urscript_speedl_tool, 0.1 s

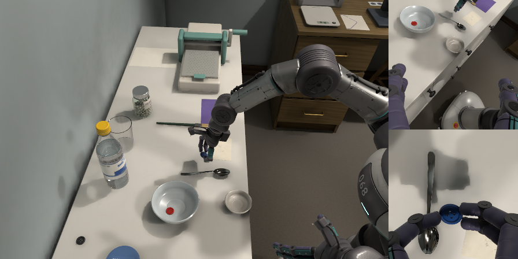R 31 679 567, -29 96 -4, -15 -1 99, 16, tips 0 -16 84, 8 11 85, -8 11 85. L 189 515 253, -33 63 70, 84 -13 52, 83, tips 0 50 96, 8 -49 97, -8 -49 97. Camera 726, 1 71 70, 100 -1 0

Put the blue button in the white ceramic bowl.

speedl(in_tool([-0.068, -0.215, -0.054, 0.17, 0.78, -0.15]), a=5) # right
rq_move(253) # right
set_thumb([0.000, 0.000, 0.000]) # right
set_index([0.000, 0.000, 0.000]) # right
set_middle([0.000, 0.000, 0.000]) # right
speedl(in_tool([0.000, 0.000, 0.000, 0.00, 0.00, 0.00]), a=5) # left
rq_move(0) # left
set_thumb([0.000, 0.000, 0.000]) # left
set_index([0.000, 0.000, 0.000]) # left
set_middle([0.000, 0.000, 0.000]) # left
